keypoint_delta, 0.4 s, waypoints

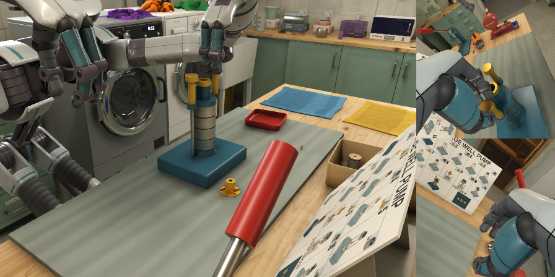R -202 155 483, 1 100 0, 82 -1 -57, 48, tips 22 24 153, 34 93 155, 9 92 154. L 20 197 827, 0 100 0, 29 0 96, 20, tips 21 -37 154, 34 -77 155, 9 -78 154. Camera 1374, 1 44 90, 100 -1 0

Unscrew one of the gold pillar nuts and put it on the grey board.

R500500500504500497497500504t500499500i500500500m500500500 L500500500492501484509501517t503473491i498512496m499511495
